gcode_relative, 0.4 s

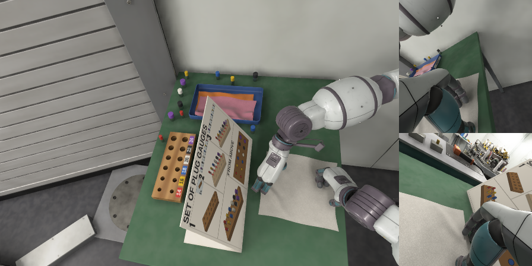R 890 46 21, 5 -3 -100, 57 82 1, 47, tips 20 22 154, 30 91 155, 6 88 155. L 692 74 21, 5 1 -100, -28 96 0, 43, tips 21 -25 153, 30 -88 154, 6 -88 154. Base. Camera 968 414 945, 17 -51 -84, -98 -11 -14

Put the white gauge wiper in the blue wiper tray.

T1 G91 G1 X0.8 Y-0.1 Z0.5 A0.0 B0.0 C0.0 S26.6
T1 M100 (thumb) 0.0 3.0 0.4
T1 M100 (index) 0.0 -1.4 0.0
T1 M100 (middle) 0.0 -2.8 -1.0
T2 G91 G1 X0.2 Y-1.4 Z-0.6 A0.0 B0.0 C0.0 S28.2
T2 M100 (thumb) 1.0 -8.4 -1.4
T2 M100 (index) 0.0 6.4 -0.6
T2 M100 (middle) 0.0 3.8 -1.0
